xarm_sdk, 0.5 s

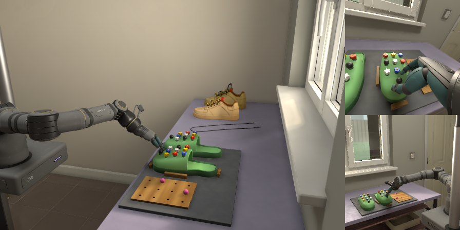R 563 238 105, 35 45 -82, 79 -61 0, 21, tips 14 16 105, 13 62 106, 5 36 60. Base. Camera 919 -798 617, -26 91 -33, 96 27 -1
arm.set_servo_cartesian([563.4, 238.1, 105.1, 179.8, -34.4, 52.5])
arm.set_gripper_position(216)
arm.move_thumb(13.8, 16.2, 104.8)
arm.move_index(13.0, 62.4, 105.6)
arm.move_middle(5.0, 36.3, 60.0)
base.move(0.0, 0.0, 0.0)

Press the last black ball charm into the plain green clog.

arm.set_servo_cartesian([547.4, 247.9, 87.1, 179.7, -34.4, 52.5])
arm.set_gripper_position(231)
arm.move_thumb(13.4, 15.1, 104.8)
arm.move_index(13.0, 63.4, 105.6)
arm.move_middle(5.0, 35.9, 61.7)
